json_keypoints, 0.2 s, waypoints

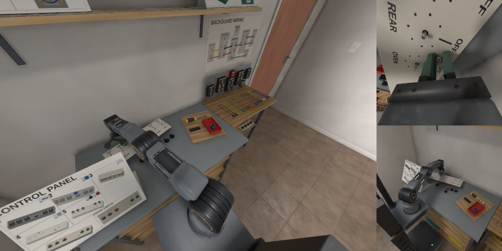R 673 201 75, 1 1 -100, 64 77 1, 17. Base. Camera 8 122 750, 59 -39 -71, -54 -84 0
{"arm": {"points": [671.8, 199.7, 194.7, 660.7, 186.6, 74.5, 684.7, 215.4, 75.0]}, "base": [0.0, 0.0, 0.000]}

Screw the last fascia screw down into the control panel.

{"arm": {"points": [671.7, 199.8, 194.5, 670.0, 182.6, 74.3, 675.7, 219.6, 74.7]}}
